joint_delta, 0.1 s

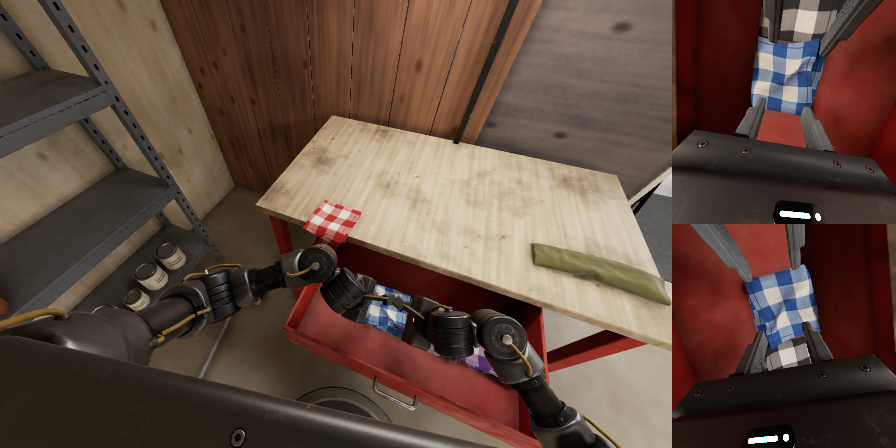R joints 8 22 -31 118 -65 -66 24, 404 -116 764, 42 30 -86, 91 -19 38, 50. L joints 35 12 -64 101 -67 -60 33, 423 -28 765, 30 -35 -89, -91 19 -38, 50. Torso joints 767. Base. Camera 126 14 1458, 63 12 -77, 18 -98 0

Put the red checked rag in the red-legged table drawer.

R504505498514547480450500 L509509496514542489464500 B500500500
